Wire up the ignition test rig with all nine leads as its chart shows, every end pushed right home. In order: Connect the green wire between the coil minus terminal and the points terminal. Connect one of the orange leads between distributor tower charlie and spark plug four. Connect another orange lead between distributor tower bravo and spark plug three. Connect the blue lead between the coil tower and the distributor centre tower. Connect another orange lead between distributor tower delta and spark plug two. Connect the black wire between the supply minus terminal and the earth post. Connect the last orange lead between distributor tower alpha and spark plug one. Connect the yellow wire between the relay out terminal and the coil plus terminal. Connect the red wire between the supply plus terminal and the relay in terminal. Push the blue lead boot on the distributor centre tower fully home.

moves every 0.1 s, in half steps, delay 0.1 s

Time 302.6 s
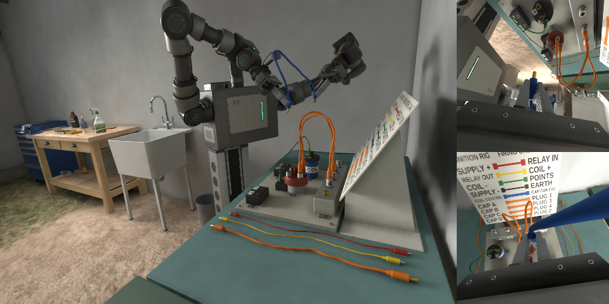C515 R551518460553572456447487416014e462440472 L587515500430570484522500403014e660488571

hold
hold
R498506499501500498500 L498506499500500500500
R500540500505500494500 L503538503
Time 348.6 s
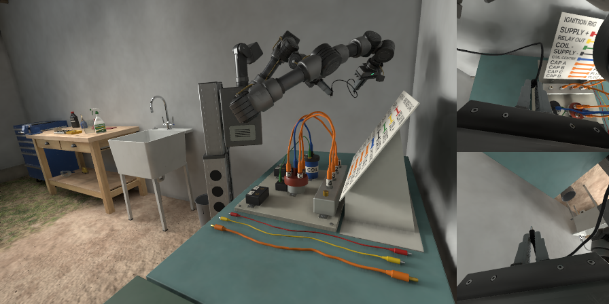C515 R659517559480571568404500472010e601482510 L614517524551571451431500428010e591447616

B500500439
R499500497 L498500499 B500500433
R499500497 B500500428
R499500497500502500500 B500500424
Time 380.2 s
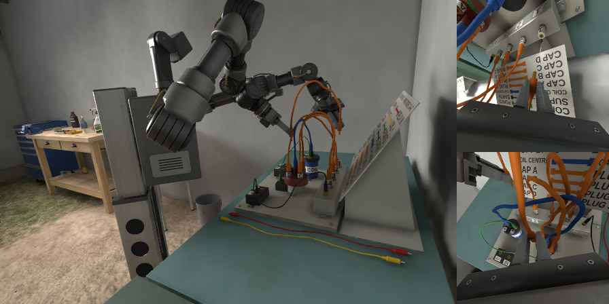C515 R556551476571571498497500400014e515452440 L607551485516571431597500523014e533503537

R498588499e540572547 L500588500
R499572497e535566534 L499572497
R497554497e530554520 L498552499
R498534499e523540513 L498534499
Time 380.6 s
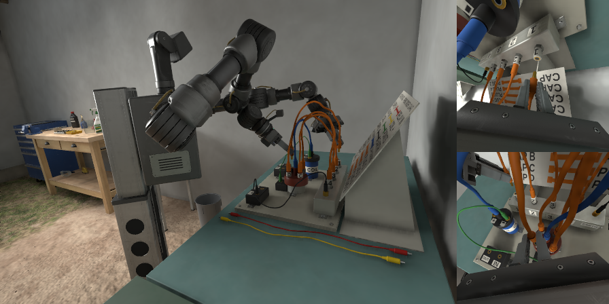C515 R556568477571571498497500400014e523467450 L607568486516571431597500523014e534517545

R499518502 L500520500
R499510502 L500512500
hold
R499502497 L498500499
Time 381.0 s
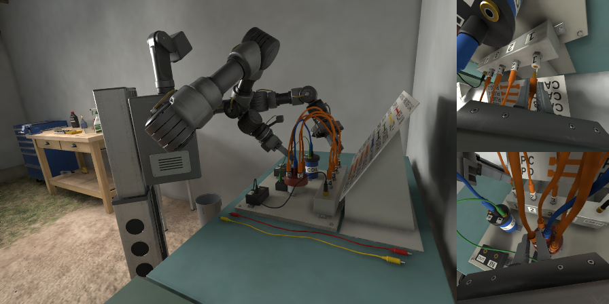C515 R556572477571571498497500400014e527473452 L607572486516571431597500523014e534520545

hold
R500500500
hold
hold
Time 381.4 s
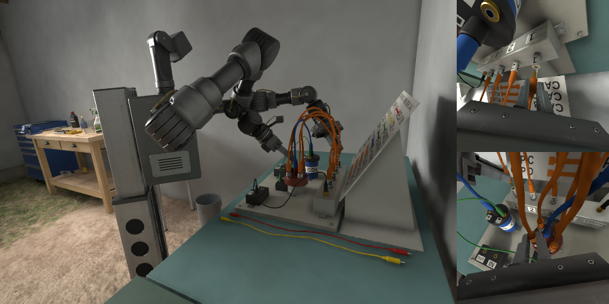C515 R556572477571571498497500400014e527473452 L607572486516571431597500523014e534520546

hold
R500508500 L500508500
R499518502 L500518500
R499522502e509524509 L500524500
R502518501e511526505 L500520500
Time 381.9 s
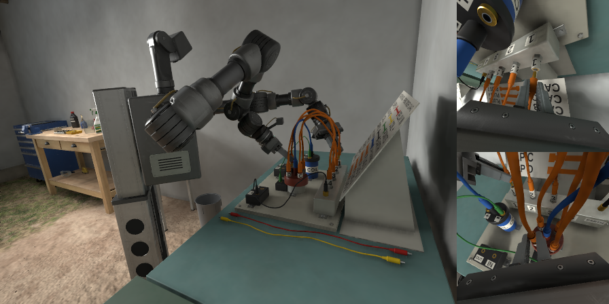C515 R556574477571571498497500400014e527474453 L607574486516571431597500523014e534521546

R500514500e511520501 L500514500
R500510500 L500510500
L500510500
hold
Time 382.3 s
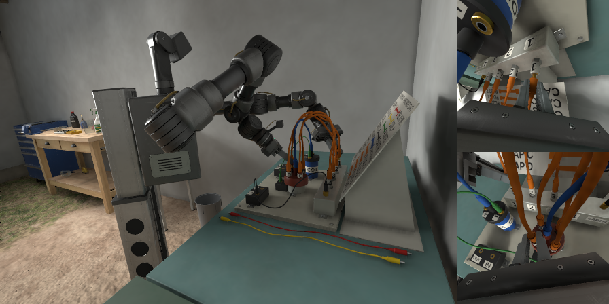C515 R556576477571570498497500400014e529478453 L607576486517571431597500523014e534523546

hold
R500504500
L501502498500500500500
R500506500 L501504498
R500510500 L501510498
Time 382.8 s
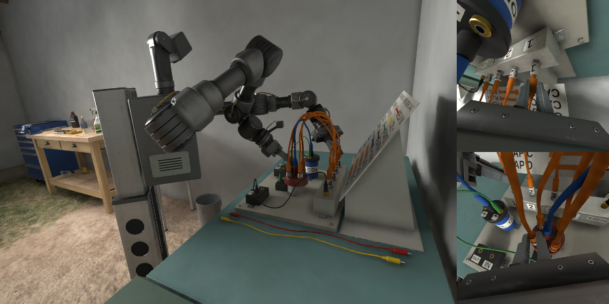C515 R556577477571570498497500400014e529478453 L607577486516571431597500523014e534524546

R500516500 L500516500
R500520500 L500520500
R500524500 L500524500
R500524500 L501526498
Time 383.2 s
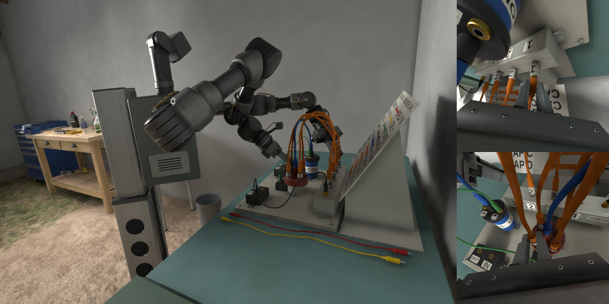C515 R556578477572569498497500400014e529480455 L607578486517570431597499523014e534525546

R500520500 L501526498
hold
hold
R500510500 L500510500
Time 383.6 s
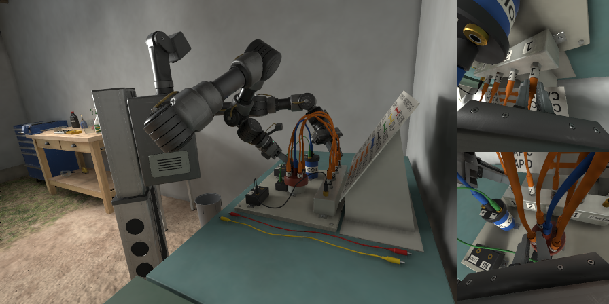C515 R556579477573569498497500400014e529481456 L607579486517570430597499523014e534526546

R498504499499500506510 L500504500503500503510
R498502499500500504508 L500502500503500503508
hold
hold
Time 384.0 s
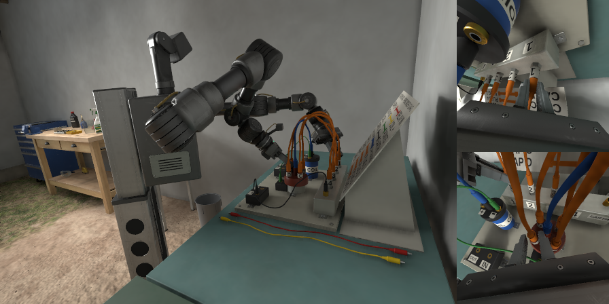C515 R556579477571570498497500400024e529481455 L607579486516570431597500523021e534525546

R497496501 L497496501
R490482502 L495482515
R481466502 L492466532
R479448502 L489446548
